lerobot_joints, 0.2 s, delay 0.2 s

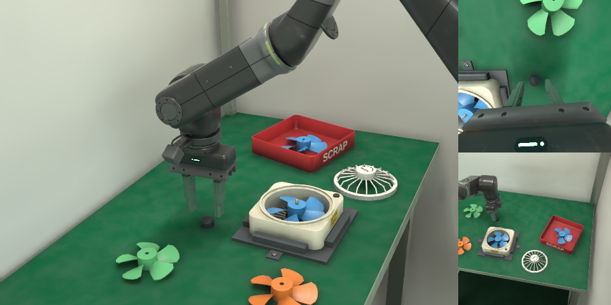R joints -5 57 65 0 58 -90, 680 -14 40, 1 0 -100, 100 8 1, 44. Torso joints 438. Camera 189 752 584, 45 -78 -43, -88 -47 -5
{"j1.pos": -4.7, "j2.pos": 56.8, "j3.pos": 64.6, "j4.pos": 0.0, "j5.pos": 58.2, "j6.pos": -90.0, "grip.pos": 40, "t1.pos": 437.8}

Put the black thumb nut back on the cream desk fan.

{"j1.pos": -4.6, "j2.pos": 57.3, "j3.pos": 64.9, "j4.pos": 0.0, "j5.pos": 57.3, "j6.pos": -89.9, "grip.pos": 40, "t1.pos": 437.7}
